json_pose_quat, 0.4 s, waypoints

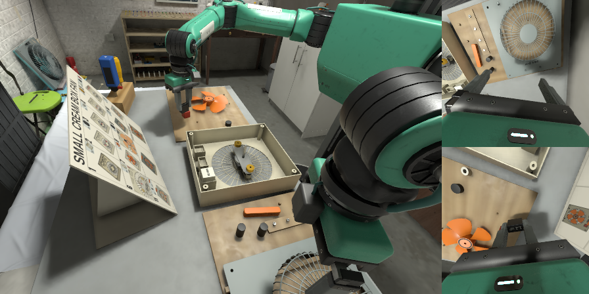R 670 -241 912, -1 0 -100, 95 32 -1, 33. L 687 350 1015, 0 1 -100, 57 82 1, 110. Base. Camera 874 393 1302, -39 -64 -66, -89 45 8
{"right": {"position": [0.670, -0.241, 0.912], "rotation": [0.001, -0.584, -0.812, 0.003], "gripper": 0.033}, "left": {"position": [0.687, 0.350, 1.015], "rotation": [0.003, -0.298, -0.954, -0.005], "gripper": 0.110}, "base": [0.000, 0.000, 0.000]}

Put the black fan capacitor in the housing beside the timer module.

{"right": {"position": [0.680, -0.133, 0.914], "rotation": [0.000, -0.385, -0.923, -0.001], "gripper": 0.023}, "left": {"position": [0.687, 0.350, 1.016]}}
